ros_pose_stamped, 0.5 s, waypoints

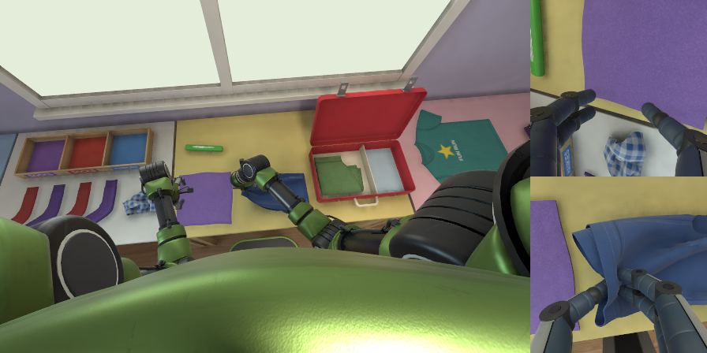R 399 41 86, 6 -11 -99, 2 -99 12, 1, tips 0 -13 142, 12 5 146, -12 5 146. L 395 320 103, 34 0 -94, -94 0 -34, 54, tips 0 36 145, 12 -35 146, -12 -35 147. Base. Head -6 69. Camera 88 -5 1001, 36 -4 -93, -10 -100 0
right_pose: {position: {x: 0.3986, y: 0.0408, z: 0.0856}, orientation: {x: 0.998, y: 0.014, z: 0.029, w: 0.058}}
right_gripper: {position: 0.0010}
right_thumb: {thumb_x: 0.0000, thumb_y: -0.0129, thumb_z: 0.1425}
right_index: {index_x: 0.0115, index_y: 0.0052, index_z: 0.1461}
right_middle: {middle_x: -0.0115, middle_y: 0.0051, middle_z: 0.1459}
left_pose: {position: {x: 0.3954, y: 0.3196, z: 0.1030}, orientation: {x: -0.696, y: 0.697, z: -0.124, w: 0.123}}
left_gripper: {position: 0.0542}
left_thumb: {thumb_x: 0.0000, thumb_y: 0.0362, thumb_z: 0.1453}
left_index: {index_x: 0.0115, index_y: -0.0350, index_z: 0.1464}
left_middle: {middle_x: -0.0115, middle_y: -0.0351, middle_z: 0.1469}
base: {forward: 0.0000, left: 0.0000, turn_left: 0.000}
head: {pan: -0.098, tilt: 1.201}

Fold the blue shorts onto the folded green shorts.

right_pose: {position: {x: 0.3979, y: 0.0389, z: 0.0928}, orientation: {x: 0.998, y: 0.013, z: 0.033, w: 0.055}}
right_gripper: {position: 0.0000}
right_thumb: {thumb_x: 0.0000, thumb_y: 0.0041, thumb_z: 0.1345}
right_index: {index_x: 0.0115, index_y: -0.0111, index_z: 0.1371}
right_middle: {middle_x: -0.0115, middle_y: -0.0115, middle_z: 0.1371}
left_pose: {position: {x: 0.3957, y: 0.3197, z: 0.1027}, orientation: {x: -0.696, y: 0.697, z: -0.124, w: 0.123}}
left_gripper: {position: 0.0545}
left_thumb: {thumb_x: 0.0000, thumb_y: 0.0364, thumb_z: 0.1453}
left_index: {index_x: 0.0115, index_y: -0.0353, index_z: 0.1464}
left_middle: {middle_x: -0.0115, middle_y: -0.0353, middle_z: 0.1469}
base: {forward: -0.0002, left: 0.0000, turn_left: 0.000}
head: {pan: -0.096, tilt: 1.200}
